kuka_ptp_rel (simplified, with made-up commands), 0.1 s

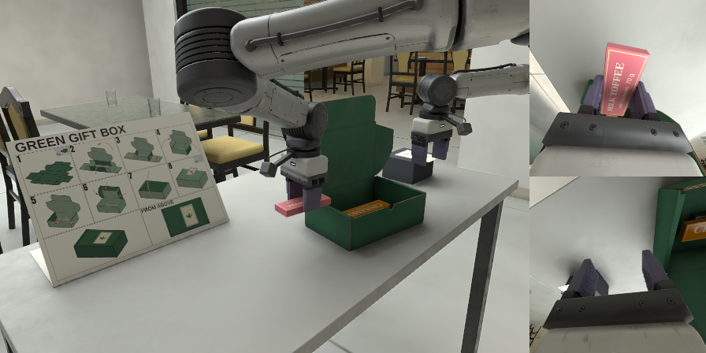R joints 63 34 -82 100 66 -86 61, 494 -137 136, 1 0 -100, -8 100 0, 70. L joints 76 52 -106 108 72 -67 -25, 459 269 117, 1 0 -100, 100 9 1, 43. Torso joints 413. Base. Camera -226 707 458, 84 -43 -33, -46 -89 -3

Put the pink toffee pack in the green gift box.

R: PTP_REL {A1 0.01, A2 0.03, A3 0.01, A4 0.07, A5 0.02, A6 -0.03, A7 0.03}
L: PTP_REL {A1 0.04, A2 -3.56, A3 0.08, A4 -0.83, A5 0.03, A6 -0.61, A7 2.70}
L: GRIP(41.4)
